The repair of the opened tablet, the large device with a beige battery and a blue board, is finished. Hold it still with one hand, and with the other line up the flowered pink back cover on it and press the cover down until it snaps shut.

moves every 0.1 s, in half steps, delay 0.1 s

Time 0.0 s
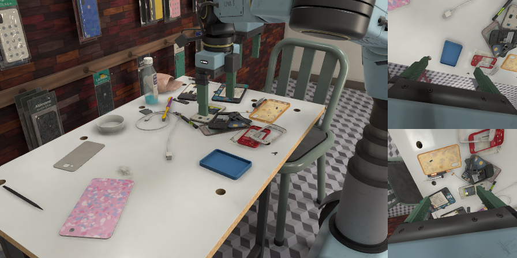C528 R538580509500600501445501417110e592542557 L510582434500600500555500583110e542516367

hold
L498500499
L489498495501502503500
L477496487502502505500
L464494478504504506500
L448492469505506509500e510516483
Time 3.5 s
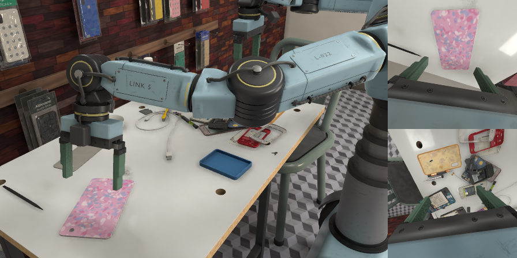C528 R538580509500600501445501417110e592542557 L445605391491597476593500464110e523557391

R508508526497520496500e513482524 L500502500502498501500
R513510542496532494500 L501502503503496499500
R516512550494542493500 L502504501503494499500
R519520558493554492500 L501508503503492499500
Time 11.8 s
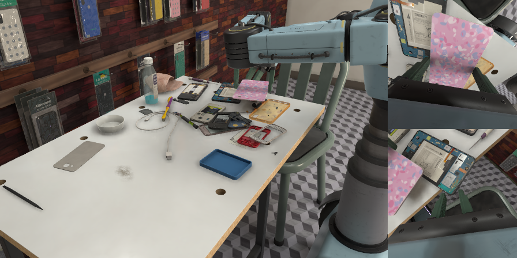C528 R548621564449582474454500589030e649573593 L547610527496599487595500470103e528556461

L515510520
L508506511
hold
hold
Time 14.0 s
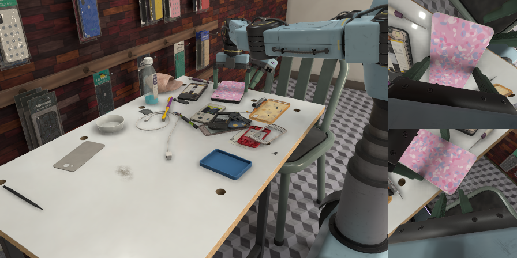C528 R548621564449582474454500589030e649573593 L530619547496599487595500470103e545557481

hold
hold
hold
hold
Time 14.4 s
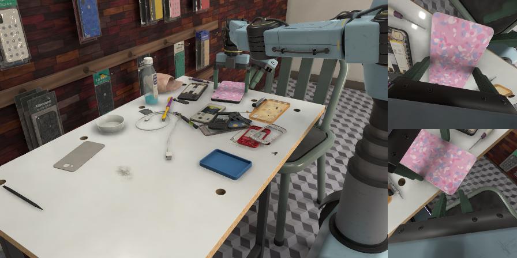C528 R548621564449582474454500589030e649573593 L530619547496599487595500470103e545557481

hold
L500500500500500500510
hold
hold
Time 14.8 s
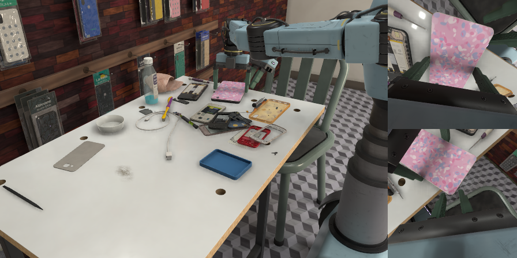C528 R548621564449582474454500589030e649573593 L530619547496599487595500470110e545557481

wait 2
L500496496
L497490488
L494488484
L494492484
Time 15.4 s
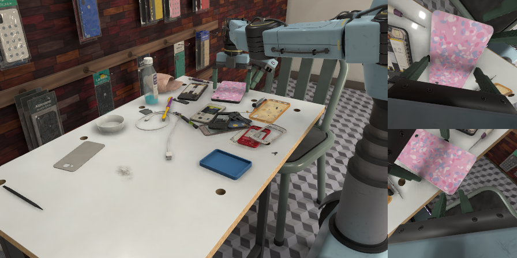C528 R548621564449582474454500589030e649573593 L529618546496599487595500470110e544557479

L496498489
hold
hold
L500500500500500500468
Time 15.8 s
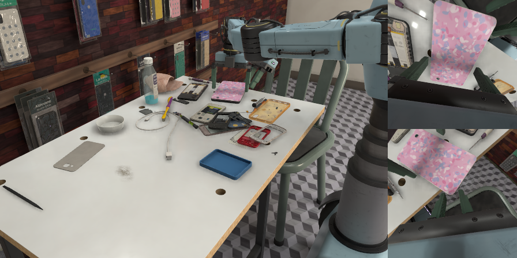C528 R548621564449582474454500589030e649573593 L529617543496599487595500470110e541557477

hold
hold
hold
hold
hold
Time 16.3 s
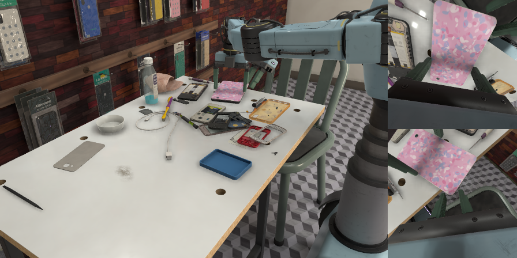C528 R548621564449582474454500589030e649573593 L529617543496599487595500470088e541557477

hold
L500506500e501496503
L500514500
L500514500
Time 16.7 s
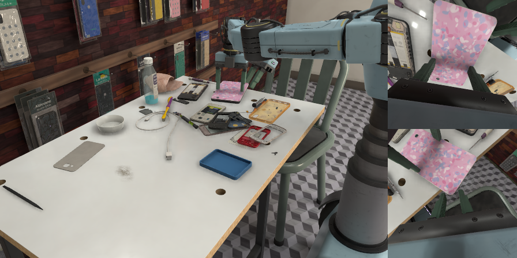C528 R548621564449582474454500589030e649573593 L529618543496599487595500470078e541556477

R500502500500500500496
R498500499 L500510500
R498500499500500500495
L500514500
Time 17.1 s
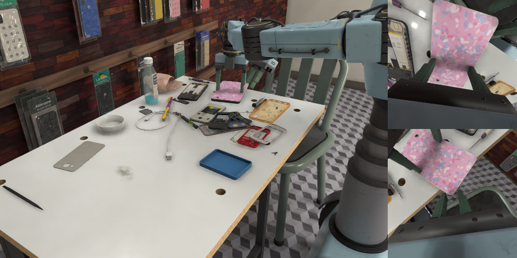C528 R548621564449582474454500589026e649573593 L529618543496599487595500470078e541556477

L502520501
L502526501
L502530501
L502532501
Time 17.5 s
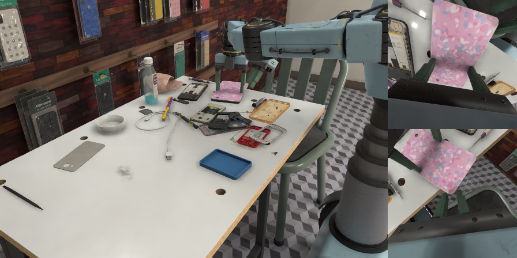C528 R548621565449582474455500589021e649572593 L528619543496599487595500470078e541557477

hold
R496502498 L502530501500500500500
hold
R496502498500498500517
R498502499 L502524501
R500502500 L502512501
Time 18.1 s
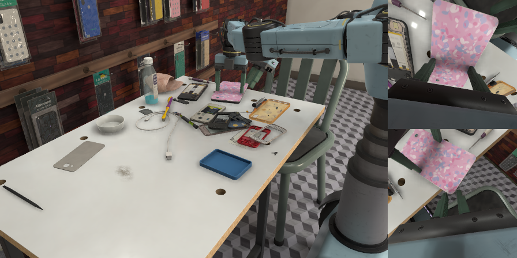C528 R548621564449582475455499589024e649572593 L528619543496599487595500470078e542557477

R506494507 L503496499
R514484509 L504478497
R520468509 L501452489
R523454511 L500432478500500500532
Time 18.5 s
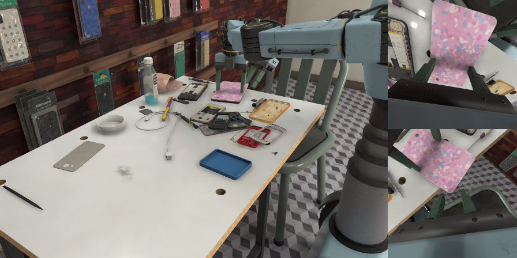C528 R549620565449582474454500589038e651572594 L529617543496599487595500470078e540556476

R525440516 L499426460e456462457
R528432516498500499540 L501426443
R529436514498500499540 L501436436
R525444512500500500540 L501446441
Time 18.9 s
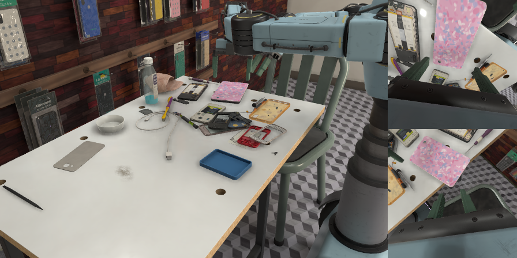C528 R555608568449582474454500589041e656566597 L529602535496599487595500470110e532549468

R520460509500500500540 L502464454e474478461
R514470509500500500540 L501476465e481472466
R508484506 L500488480e489476481
L499496493
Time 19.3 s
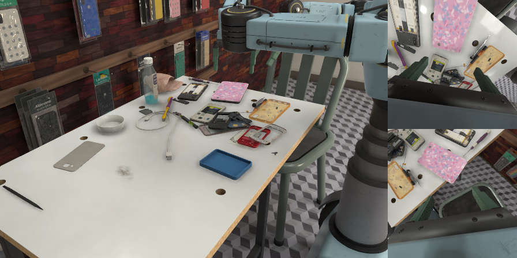C528 R560598570449582474454500589099e661562598 L529593525496599487595500470110e525544458

hold
L500500500
hold
hold
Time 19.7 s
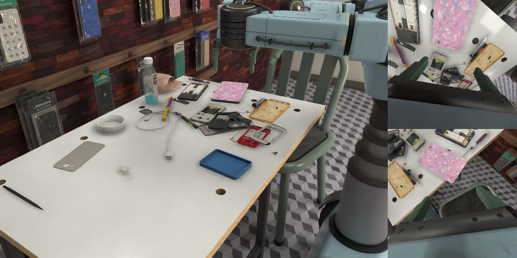C528 R560598571449582474454500589110e661561598 L529593524496599487595500470110e525542457

hold
hold
hold
hold
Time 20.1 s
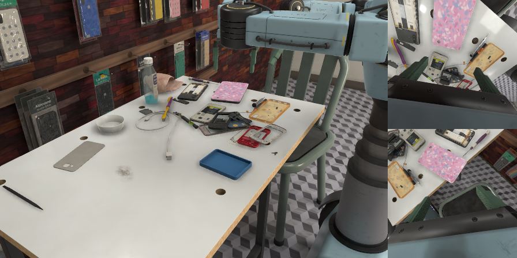C528 R560598571449582474454500589110e661561598 L529592524496599487595500470110e525542457

hold
hold
hold
hold
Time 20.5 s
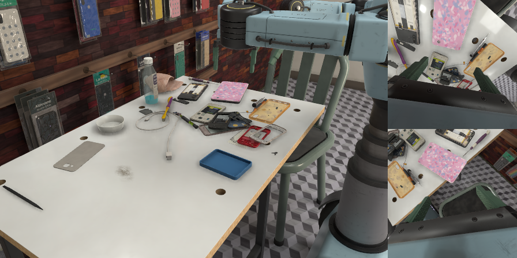C528 R560598571449582474454500589110e661561598 L529592524496599487595500470110e525542457

done
